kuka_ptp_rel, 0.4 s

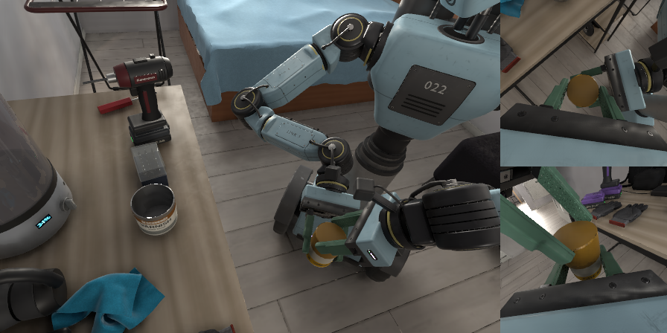R joints 46 37 -62 120 -1 -65 -116, 538 -100 781, 91 22 -34, 23 -97 -2, 53. L joints 96 2 -94 54 -58 70 -54, 533 -101 838, -9 -53 -85, -98 18 -1, 56. Torso joints 78. Camera 832 -164 1276, -63 -24 -74, -45 89 9

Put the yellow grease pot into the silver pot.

R: PTP_REL {A1 0.01, A2 -0.02, A3 -0.09, A4 0.00, A5 -0.08, A6 0.01, A7 -0.08}
R: GRIP(93.2)
L: GRIP(46.3)
